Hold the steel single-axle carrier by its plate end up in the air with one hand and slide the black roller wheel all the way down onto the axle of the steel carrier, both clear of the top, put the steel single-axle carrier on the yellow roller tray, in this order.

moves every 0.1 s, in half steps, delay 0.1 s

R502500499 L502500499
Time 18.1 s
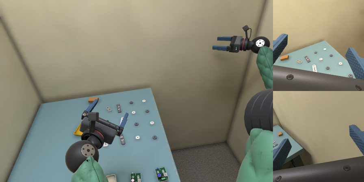C536 R600620514414507551551496586110e672694391 L464614383526507596588539473110e505657227

R502496499 L502496499
R502484499e500484500 L502484499e499484502
R503470497e501468498 L502468499e499468502
R503456497e500456500 L503456497e499456502
R503450497e498456506 L503450497e494454500
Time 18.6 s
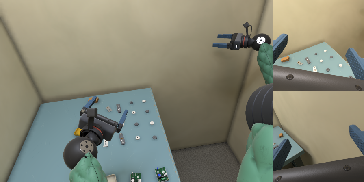C536 R600614514414507551551496586110e672688391 L464608383526507596588539473110e505651227

R502448499e496456507 L502448499e494454500
R502458499e498458501 L502456499e498458501
R502458499e500458500 L502456499e499458502
R502456499e499458502 L502456499e498458501
R502460499e500458500 L502460499e499460502
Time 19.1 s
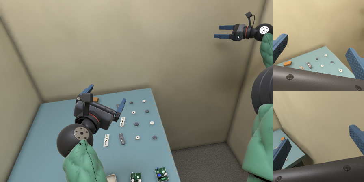C536 R600602514414507551551496586110e671678392 L464596383526507596588539473110e504641227

R502460499e500458500 L503460497e500458500
R503460497e500458500 L503458497e500458500
R503460497e499460498 L502460499e499460502
R502472499e500462492 L502472499e506466502
R502488499 Le504480501
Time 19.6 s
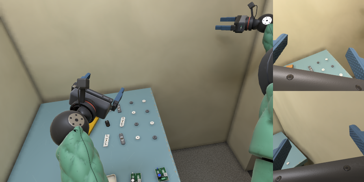C536 R600591514414507551551496586110e671665391 L464585383526507596588539473110e505628227

hold
hold
L502496499
hold
L502498499500500500494
L502510509498498499500
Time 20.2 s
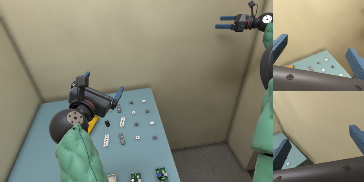C536 R600591514414507551551496586110e672665391 L464585383526507596588539473110e505627227

L500526521494496498487
L495546536488492498500
L490560547484490497494
L486570554483488495500
L480576559483488495494
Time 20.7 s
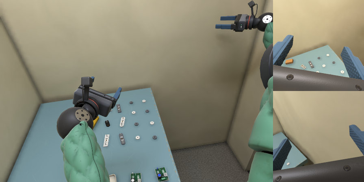C536 R600591514414507551551496586110e672665391 L462594391521514597590535475091e498623227

L473578557483488495500
L467580555481486494493
L460580549479486494500
L455580547479486494494e428456537
L448578543481486494500e435466543
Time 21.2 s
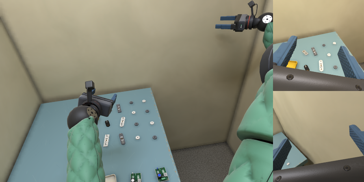C536 R600591514414507551551496586110e672665391 L452618408511531594595525481072e477611236

L443576537481486494494e445476546
L438574532481486492500e450482548
L435570529481486492493
L434570526481488492500
L434570526481488492494
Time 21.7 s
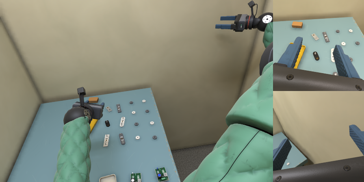C536 R600591514414507551551496586110e672665391 L435638418502547588598516489059e464606249

L438572527481486492500
L441574530481486492494e461492561
L444578533481486492500e461492568
L450580535484486491497e466500571
L462582537484488491500
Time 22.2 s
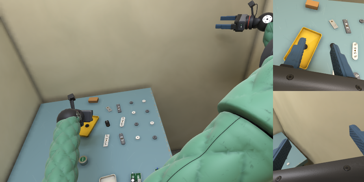C536 R600591514414507551551496586110e672665391 L418660427497561579600506499044e455605266

L468584538484488491500
L476574537487490494500
L486564531493494496500
L495548524e504526543
L499534516
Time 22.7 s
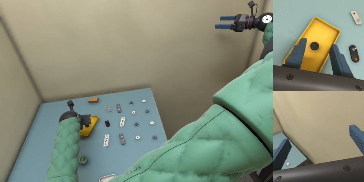C536 R600591514414507551551496586110e672665391 L411679436495569572600500507044e453612280

L502516507
hold
hold
L501498498
hold
L502498499
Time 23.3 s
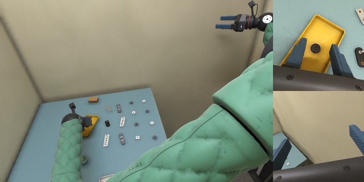C536 R600591514414507551551496586110e672665390 L411684439495569572600500507044e454614284

L503496497
hold
hold
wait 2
L501502502
L501506504
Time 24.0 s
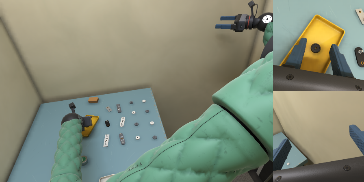C536 R600590514414507551551496586110e672665391 L411684439495569572600500507044e454614284

L501508504
L501506504
L501506504
L501508502
L501508502
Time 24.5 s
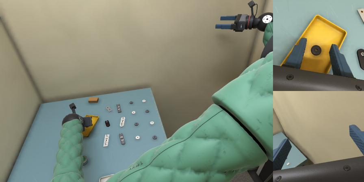C536 R600591514414507551551496586110e672665391 L410686441495569572600500507044e454616286

L501508502500500500497
L502508501
L502508501500500500497
L502508501
L502510501
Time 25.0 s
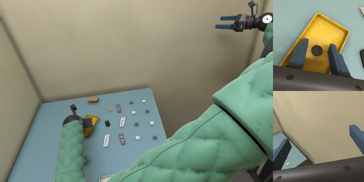C536 R600591514414507551551496586110e672665391 L410688441495569572600500507038e455618288

L502510499
L502508499
L501506498
L501504498499500502497
L502502499
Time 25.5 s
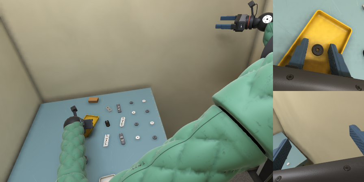C536 R600591514414507551551496586110e672665391 L410691441495569572600500507038e456619288

L502502499500500500500
L502502499
L502498499
hold
hold
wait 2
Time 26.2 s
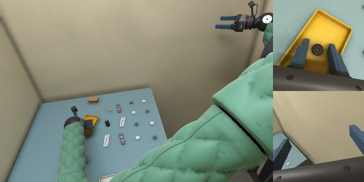C536 R600591514414507551551496586110e672665391 L410691442495570572600500507035e456619289

hold
L501498498500500500497
L501498498500500500465
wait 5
L502498499
hold
L504498499
hold
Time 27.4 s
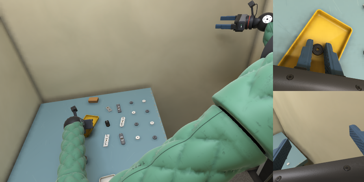C536 R600591514414507551551496586110e672665391 L410691442495570572600500507021e456619289

hold
L502498499
hold
L502496499
L503484497
L507468496
L518452495
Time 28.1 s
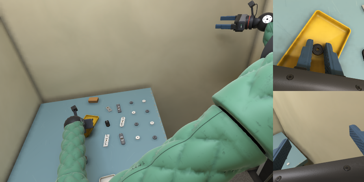C536 R600591514414507551551496586110e672665391 L411689442495570572600500507021e455618287

L533440493500504500500
L553436489500510500500e483464472
L575444485500516500500e484462468
L591456481500520500500e491470466
L598466479501520498500e497478470
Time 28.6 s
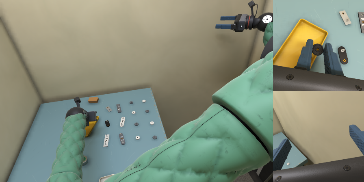C536 R600591514414507551551496586110e672665391 L424674439500570572600501499021e452609278

L600480480501520498500e502486473
L602486478500520500500e503490476
L602492478500520500500e504494480
L604496479501520498500e503496482
L604502479501520498500e504498487
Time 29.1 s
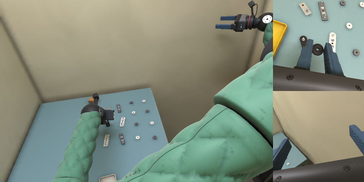C536 R600591514414507551551496586110e672665391 L448670434512570571598501483021e453606272

L601506478500518500500e505500489
L602512478500518500500e507504492
L600518480500520500500e505508497
L598528479500520500500e506514502
L589536481500520500500e509518505
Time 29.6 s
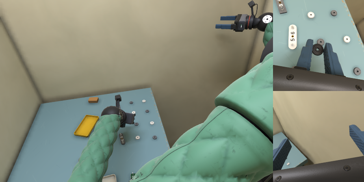C536 R600591514414507551551496586110e672664390 L475672428524570567594500466021e454607269

L578550484501518498500e510522509
L562558487501516498500
L538556491500510500500
L521548494
L512536495
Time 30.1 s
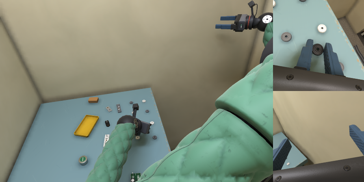C536 R600591514414507551551496586110e672665391 L494687425534570563588500452021e459614270

L505524497
L501514498
L502508499500500500522
hold
hold
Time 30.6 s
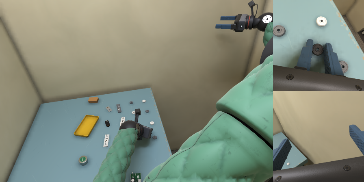C536 R600591514414507551551496586110e672665391 L495692425535570563588500452021e460617271

hold
hold
hold
hold
L500484500
L498466501
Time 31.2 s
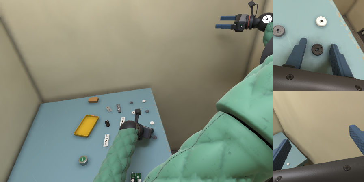C536 R600591514414507551551496586110e672665391 L495692424535570563588500452043e460617271

L492454506499506502500e471466514
R501502496500500500495 L486446512499512502500e458452527
R493512483499498498500 L480450519498522501500e454448543
R481524467497496495490 L477458522498532501500
R469538451496496493500 L472464523497538503500
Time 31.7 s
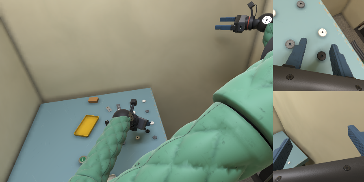C536 R599592512414509550550496587100e672665390 L491679428541571557581500442043e452607275

R460548438493494489495 L470468524497538503500
R452554429493492488500 L467472528497538503500
R446560423493492488495 L466474531497538503500
R444560423491492487500 L466480531496538505500
R442560420491492487494 L464484531496538505500
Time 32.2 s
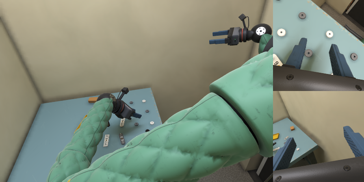C536 R584608492413522543544497590090e669670375 L481671437557574536553500415043e446604294

R441560424494492486500 L464486531496536505500
R441556426494492486495 L464488531498536506500
R441556426493492488500e490508464 L463490533498536506500
R437558425491490487495 L462490535498538506500
R438554429494492486500 L464492531498536506500
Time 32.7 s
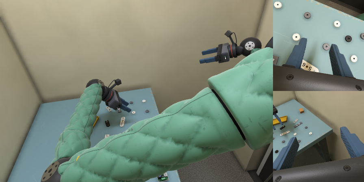C536 R569622474413535536538497593074e667673364 L471668445562577515524500403043e446608310

R434556428494492486495 L461492532500536506500
R433554430494492486500 L463496533500536506500
R433552432494492486495e483500480 L463498533500538506500
R430550433494492486500e495500496 L463498533500538506500
R432550436496492486495e494498505 L463500533500536506500
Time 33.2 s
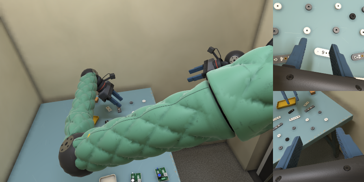C536 R548638454417549527530498595064e661674354 L459667455560580491485500401043e450610336

R426550434496490486500e495496515 L463502533500536506500
R423550435494490486494e493494523 L461502532502538507500
R424550440494492486500e491492531 L463506533502538507500
R423554442496492486495e490492539 L463510533502538507500
R424556446496492486500e490490547 L466514531503538505500
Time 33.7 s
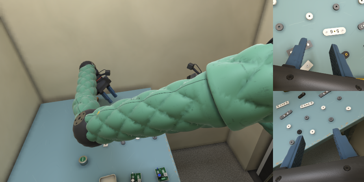C536 R526652438423561518522499597048e660673360 L448669464550583473452500412043e455607359

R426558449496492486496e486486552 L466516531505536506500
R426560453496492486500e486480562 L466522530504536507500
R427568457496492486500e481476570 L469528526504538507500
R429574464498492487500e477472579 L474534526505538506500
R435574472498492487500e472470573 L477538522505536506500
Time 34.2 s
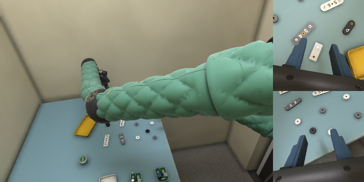C536 R506670426431572511515500599044e656668376 L439675473535585461425501434043e462603378

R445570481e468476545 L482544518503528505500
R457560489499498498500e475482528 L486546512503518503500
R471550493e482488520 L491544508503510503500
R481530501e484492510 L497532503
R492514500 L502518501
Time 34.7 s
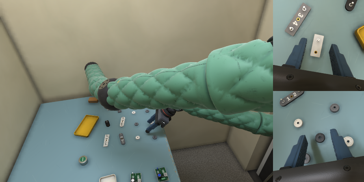C536 R495686423434575509513500599044e650664383 L435686476527586458416501446043e469603389

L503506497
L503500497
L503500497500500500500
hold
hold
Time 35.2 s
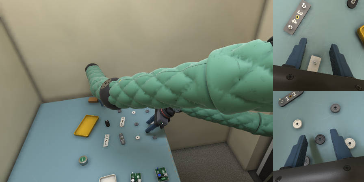C536 R494686423434575509513500599044e650664383 L435687477527587458416500446043e470603389

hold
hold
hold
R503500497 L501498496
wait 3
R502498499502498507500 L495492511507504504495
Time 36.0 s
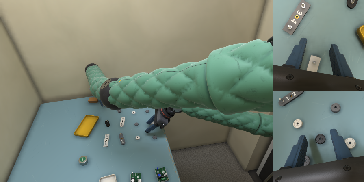C536 R494686423434575509513500599044e650664383 L435687476527587458416500446043e470603389

R502498499502498515500 L486488527514508510492
R504498499502496521500e520516475 L477490541521510515500
R504498499503496526500 L472498550525512514500
R502498499502496521500e518512476 L475502543520510510500
R502498499502498515500e507508477 L488504528
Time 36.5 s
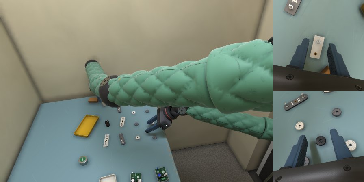C536 R495686423422563508510500599044e655667379 L429686486516594470411500454035e469601390

L495504509503500503500
hold
hold
hold
hold
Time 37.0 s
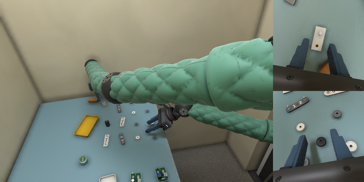C536 R495685423420559508510500600044e656668375 L427687489514595473411500454035e471600393

L502498499
hold
R500502500 L502500499
R498504499 L503504497
R496508499 L505508497
R496510499 L503508497
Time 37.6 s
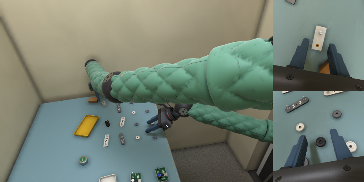C536 R494686423420559508510500600044e656668375 L427687489514595473411500454035e472600394

R496510499499498502500 L502508499
R498510499e501494519 L503508497500502500500
R500510500502500501495e502492521 L505508497
R501512498e500494515 L501508496
R501512498500500500492e496498505 L503508497
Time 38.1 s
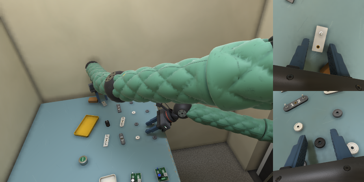C536 R493689423419558507509500600044e656667378 L427690489514595472411500455035e474600396

R502510499 L503508497
R501506498 L503506497
R502506499
R502506499
R502504499
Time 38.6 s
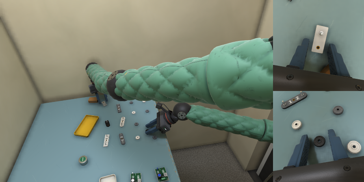C536 R493692423419558507509500600036e656667377 L427693489514595472411500455035e476601398

R501504498
R501504498
R502500499
hold
hold
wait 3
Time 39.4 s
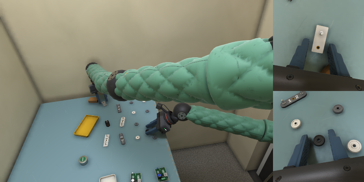C536 R493692423419558507509500600036e656667377 L427693489514595472411500455035e476601398

R501498498500500500496 L503500497500500500497
R501498498500500500464
hold
R502498499 L504498495500500500467
hold
hold
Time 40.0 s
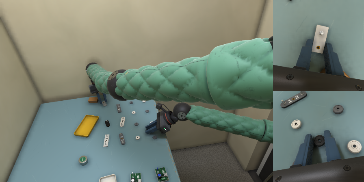C536 R493692423419558507509500600022e656667377 L427693489514595472411500455021e476601398

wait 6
L505498497
hold
hold
hold
R502492499 L504482495
R502484501 L506466493
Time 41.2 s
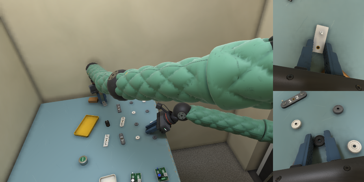C536 R493691423419558507509500600022e656667377 L428692489514595472411500455020e475601397

R502474501 L510452486502492501500
R502466501 L518444480500484500500
R501460504500498500500 L526442468500474500500
R500456508500496500500e486494511 L536446463501466498500
R501454511500496500500 L541454454501462498500
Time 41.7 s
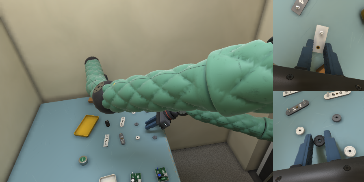C536 R493683424419559506508500600022e655667378 L432680484516595475418499443020e465602383

R500456513500496500500 L544462451499464498500
R501456519 L547468447499462498500e467508423
R500460521502498501500 L549474448501462498500e468504426
R499462525502496501500e481488513 L550480446501462498500
R500462527500496500500 L550484444499462498500
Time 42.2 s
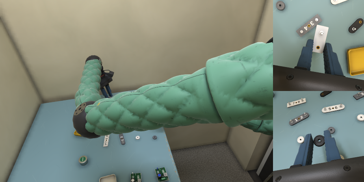C536 R492672429419558504505499600022e653665383 L444671471524595482442500418020e453604359

R500464527 L552484445499464498500
R500464529500498500500 L554484445501462498500
R497466530500496500500 L553486449501462498500
R495468532 L555488450501464498500
R490470533500496500500 L559488451500464500500
